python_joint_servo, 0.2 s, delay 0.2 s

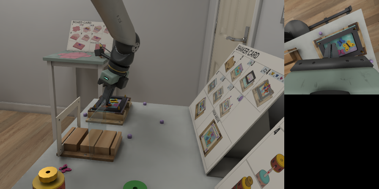R joints 70 51 39 94 -13 52 76, 473 -305 54, 10 34 -93, 95 -30 -1, 3. Torso joints 468. Base. Camera -276 -504 342, 94 9 -32, 11 -99 5
arm.servo_j([1.213, 0.892, 0.678, 1.641, -0.224, 0.906, 1.328])
arm.gripper.move(0.003)
torso.move(0.468)
base.move(0.000, 0.000, 0.000)

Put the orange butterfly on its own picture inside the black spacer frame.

arm.servo_j([1.211, 0.896, 0.675, 1.641, -0.225, 0.901, 1.327])
arm.gripper.move(0.018)
